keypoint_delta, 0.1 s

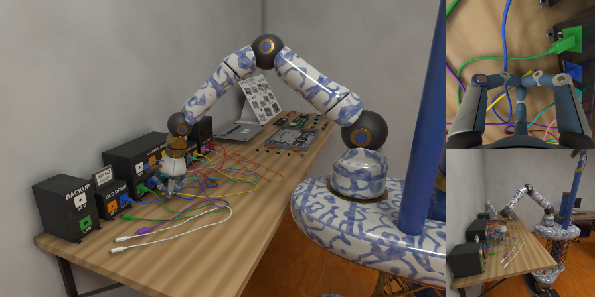R -202 468 877, -26 96 10, -16 -15 98, 5, tips 0 -8 133, 9 5 131, -11 7 133. Base. Camera 494, -1 34 94, 100 4 0

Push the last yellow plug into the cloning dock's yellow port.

R516492497479493520484492511t500501499i501501501m501498499
